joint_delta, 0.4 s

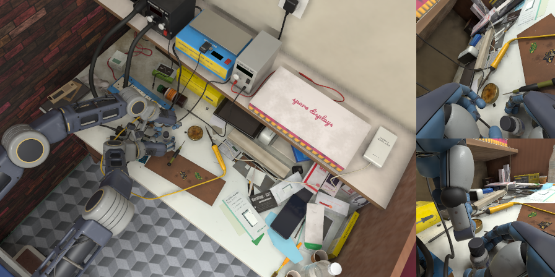R joints 5 75 38 79 48 -67 19, 915 -37 19, 83 18 -53, 21 -98 0, 40, tips 13 13 105, 20 65 105, 5 65 105, -8 33 55. L joints 5 73 40 43 -18 41 -35, 923 -37 76, 0 0 -100, -71 71 0, 21, tips 14 -16 91, 14 -63 92, 5 -36 62, -9 -33 55. Torso joints 469. Camera 467 -397 1248, 40 17 -90, 59 -80 11

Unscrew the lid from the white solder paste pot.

Rt500499500i500501500m500500500r500500500 L499532517468502518451499t500501499i499501500m500500500r500500500
